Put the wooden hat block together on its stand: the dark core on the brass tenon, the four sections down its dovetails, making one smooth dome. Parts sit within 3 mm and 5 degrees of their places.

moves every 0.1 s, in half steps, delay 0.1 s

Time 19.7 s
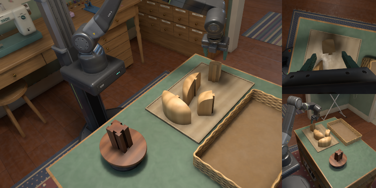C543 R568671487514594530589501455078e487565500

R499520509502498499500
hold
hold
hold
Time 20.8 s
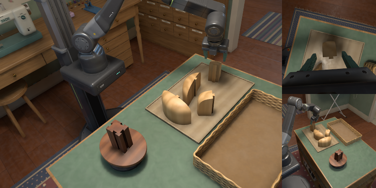C543 R568673488514594531590501456078e488567500

hold
R500516506499500498500
R504532511
R507544515499500498500
R507550516
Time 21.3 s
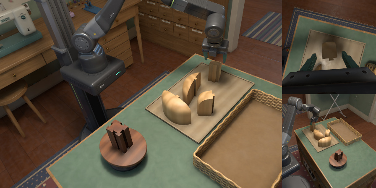C543 R569678489515594531590500456078e490569500

R506548517
R504542513
R503532510
R502524506
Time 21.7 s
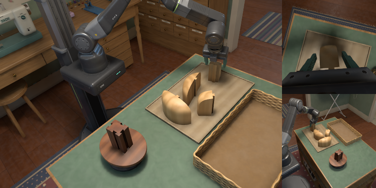C543 R571688493515594530590500456078e495574501

R499512504
hold
hold
R497500499
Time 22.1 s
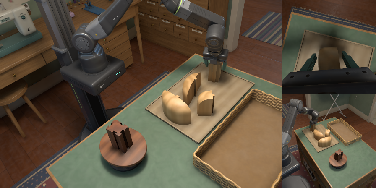C543 R571690494515594530590500456078e495575502

R497500499500500500460
R497500499500500500460
R498500501500500500460
hold
R497502499499500498460
R497502499499500498490
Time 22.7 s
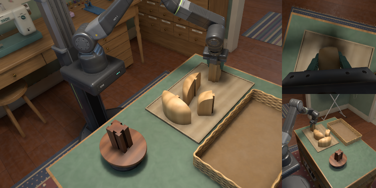C543 R571690494515594530590500456052e495575502

R497498499500500500490
R497482499500500500490
R497460497
R491440480497506499500
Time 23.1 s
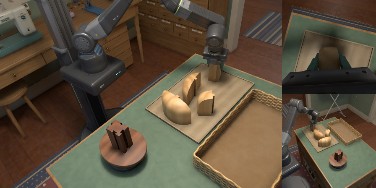C543 R571687493516594530590499456052e494573502

R488430456497514497500
R484436432494520496500
R478448414494526496500
R474454408494530496500
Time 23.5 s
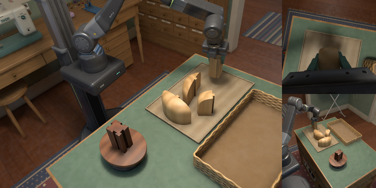C543 R568672479522594524582495443052e485564497

R470454407492530496500
R466454408492530496500
R464454409492530496500
R460456410492530494500
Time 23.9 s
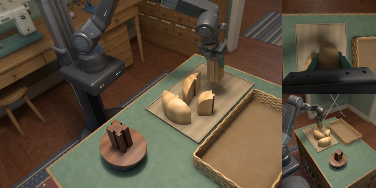C543 R562663461529595514568490428052e476557492

R458456411492532494500
R452456412492532496500
R451458413495530497500
R447462414495530497500
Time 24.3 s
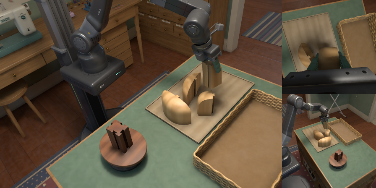C543 R552654441534594502549484414052e466552488

R443464416494532496500
R440468419497532497500
R436470420499532498500
R434472421499532498500
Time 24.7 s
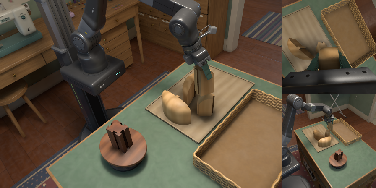C543 R539646423535593491526481405052e458548484

R428474422499532498500
R425480426501532497500
R422484429503532497500
R419486432505532496500
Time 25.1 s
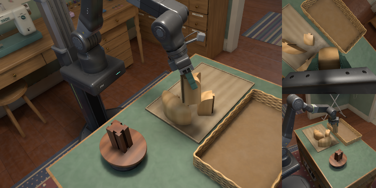C543 R524641405534592483501482402052e450546479

R418488434506532498500
R414492438508532498500
R414496442508532498500
R409498446508532498500
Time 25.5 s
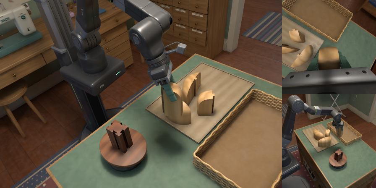C543 R505638391532593480477487404052e443545474

R407498448510532497500
R407498453510532497500
R406498457510530497500
R410502462508530498500
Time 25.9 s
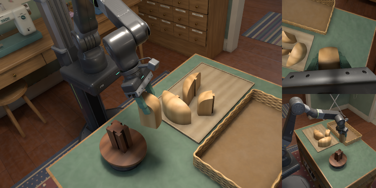C543 R484638379529593480453495412052e436545470

R420512469506526498500
R448524483504516499500
R475528494502508499500
R490518501500504500500
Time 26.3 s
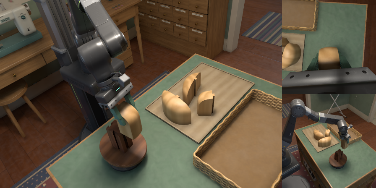C543 R470642373528594479440500420052e433546466

R497506503500502500500
hold
hold
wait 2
R502498506
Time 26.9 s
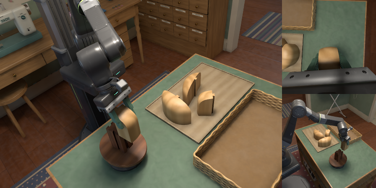C543 R469643373527594479439500421052e433546466

hold
R502500506
hold
hold
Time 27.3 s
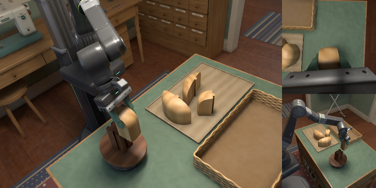C543 R469643374527594479439500421052e433546466

hold
R496504506
R494508508
R496512508
R497514505
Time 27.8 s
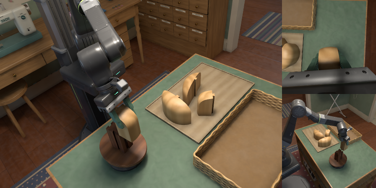C543 R469644374527594479439500421052e433546466

R499514503
R499512503
hold
hold
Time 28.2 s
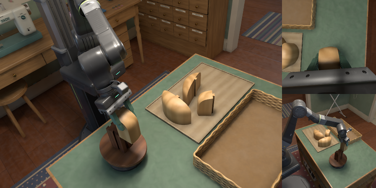C543 R469648374527594479439500421052e433546465

hold
R499508503
R499518503
R499530503
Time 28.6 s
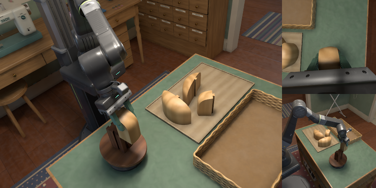C543 R468649374527594479439500421052e433547464

R499540504
R499550504
R499556503
R499560503
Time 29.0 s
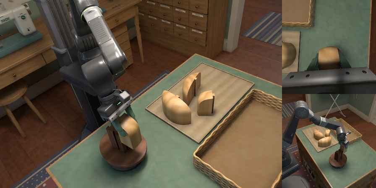C543 R468658374527594479439500421052e435550459

R499560503
R499552503
R501540502
R499530504
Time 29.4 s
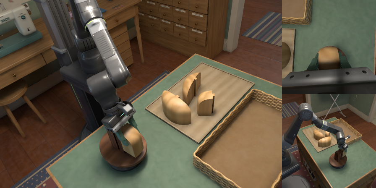C543 R468671374527594479439500421052e438555454

R499520504498500501515
R499510504
R501502502500500500500
hold
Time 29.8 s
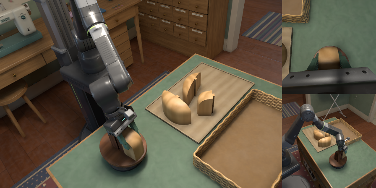C543 R468675374527594478439499421052e439556453

hold
hold
hold
hold
R499480504
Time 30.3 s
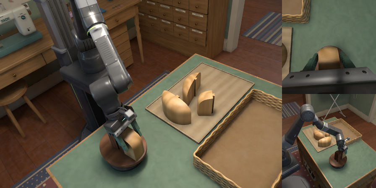C543 R468674374527594479439500421067e439556453

R499458504
R505438509
R514430517500502500500
R531440538500506500500
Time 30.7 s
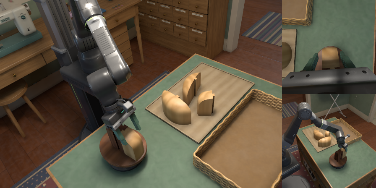C543 R470662376527594478438500421067e437550460

R548460558500508500500
R558480574498510501500
R558494582498512501500
R558502586500512500500
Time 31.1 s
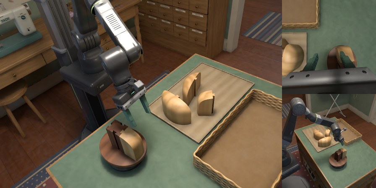C543 R482656391525594475432499427067e440544472

R555508589504510499500
R549512593509510501500
R544512595512512504500
R539514599518512509500
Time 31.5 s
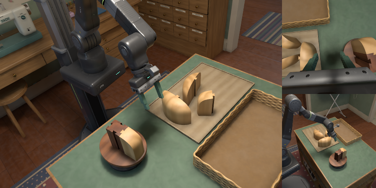C543 R494658411521595478426501433067e444542482

R534518603521512512500
R527520603522512516500
R520522601523512520500
R513534586521510518500
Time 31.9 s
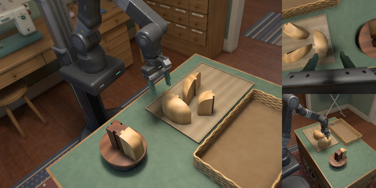C543 R500662433508599493419502441067e450542488

R507544567515508514503
R502546539509504510500
R499540515
R499522504
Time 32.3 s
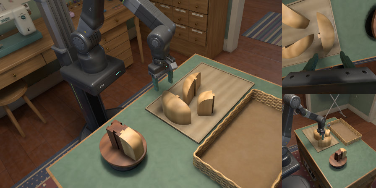C543 R502672443500600500417500444070e457546488

hold
R498500501
hold
R498502501500502500500
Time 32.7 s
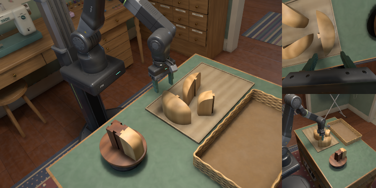C543 R502672443500600500417500444070e457546487

hold
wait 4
R497502499
hold
hold
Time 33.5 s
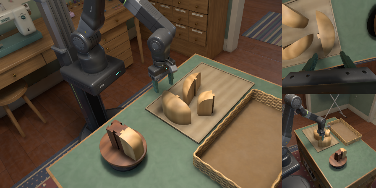C543 R501672443500600500417500445070e457546487

hold
R500518500
R500538500
R500554500
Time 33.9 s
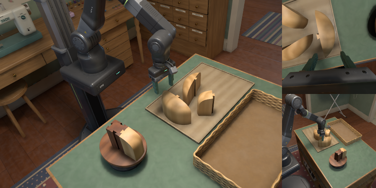C543 R502678442500600500417500445070e460548486

R500560500
R498562501
R498562501
R498558501
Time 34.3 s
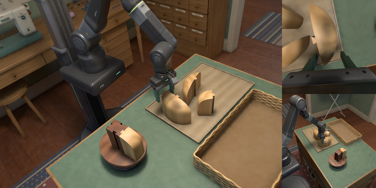C543 R502690442500600500417500445070e468555481

R498552501
R498540501
R498530501
R498516501
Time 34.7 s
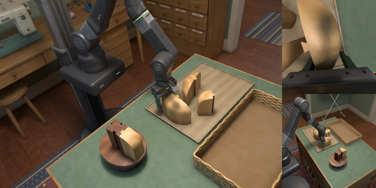C543 R502700442500600500417500445070e473561478

hold
hold
R498500501497500499460
R498502501497500499460
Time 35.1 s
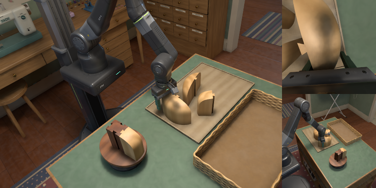C543 R502700442500600499417500445070e474561478

R501502502500500500460
hold
R498500501
R498500501500500500460
